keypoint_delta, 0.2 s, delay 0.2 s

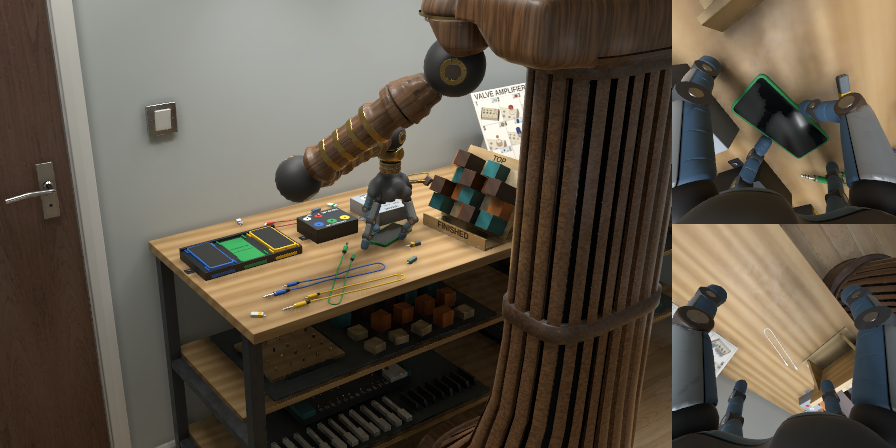R 672 655 2333, 0 100 0, -83 0 -55, 195, tips 0 -110 179, 109 0 179, 0 109 179, -109 0 179. L 143 920 2101, 0 100 0, 81 0 -59, 64, tips 0 42 178, 117 0 177, 0 -42 178, -123 0 174. Base. Camera 938, 0 39 92, 100 1 0

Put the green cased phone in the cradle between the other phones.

R500500500500500500500500500i500500500m500500500r500500500 L499482499489500510512500493t500485494i500500500m500521492r507500503 B500500500
